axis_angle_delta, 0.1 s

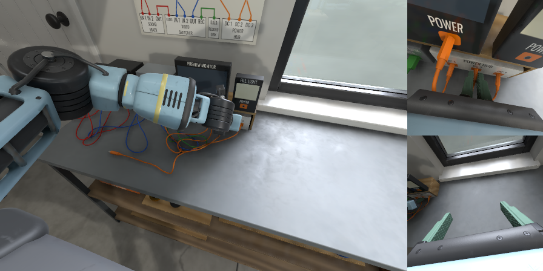R 505 -343 263, 69 11 -71, 15 -99 -1, 110. L 681 83 32, 69 0 -72, 1 -100 0, 10. Base. Head 17 46. Camera 231 24 430, 67 21 -72, 29 -96 0

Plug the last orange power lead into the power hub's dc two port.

left position: 0.0 0.0 0.0; rotation: 0.08 -0.69 -0.72 0.1; gripper: 2.5
